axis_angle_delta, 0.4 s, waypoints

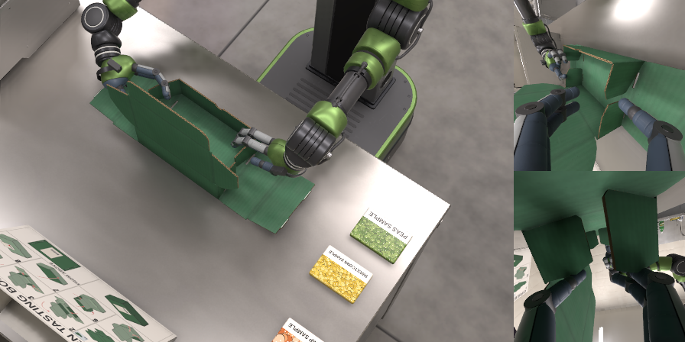R 586 -140 80, 3 99 -11, -99 5 13, 36, tips 0 -28 146, 12 26 146, -12 25 147. L 570 102 93, 9 -81 -58, -2 58 -82, 55, tips 0 36 146, 12 -36 146, -12 -35 146. Base. Camera 1179 577 1752, -32 -24 -92, -58 81 -1

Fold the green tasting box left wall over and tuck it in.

right position: -0.1 0.2 -1.1; rotation: 0.13 0.99 -0.03 0.9; gripper: 4.5; thumb: 0.0 -0.8 0.1; index: 0.0 -0.1 0.1; middle: 0.0 0.0 0.0
left position: 1.6 10.3 2.1; rotation: 0.62 0.17 -0.77 4.1; gripper: 5.6; thumb: 0.0 0.1 0.0; index: 0.0 0.0 0.0; middle: 0.0 0.0 0.0
base: 0.0 0.0 0.0
